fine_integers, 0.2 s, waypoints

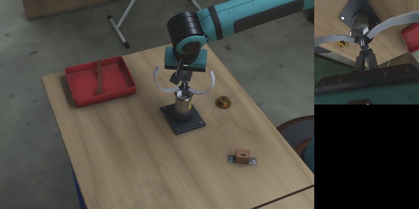R 579 -125 135, -13 -33 -93, 93 -37 0, 11. Camera 906 810 988, -18 -69 -70, -97 25 0
57921,-12548,13476,24035,16263,-4394,1117

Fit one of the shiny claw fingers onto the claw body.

57918,-12617,13367,24037,16256,-4374,2717
